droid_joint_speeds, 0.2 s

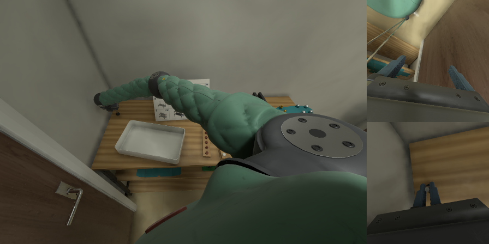R joints 73 10 -109 43 59 -56 -95, 1062 -119 874, 43 -26 -86, -53 -85 0, 11. L joints -57 34 -15 122 -18 -34 37, 155 300 696, 49 -6 -87, 21 98 5, 110. Torso joints 898. Base. Head -38 50. Camera 119 -44 1653, 50 -40 -77, -62 -79 0

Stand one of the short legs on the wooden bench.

[-0.04, -0.03, 0.01, -0.07, -0.01, 0.04, -0.02, 1.00, 0.00, 0.00, 0.00, 0.00, 0.00, 0.00, 0.00, 0.00, 0.000, 0.000, 0.000, 0.00, 0.00, 0.00]
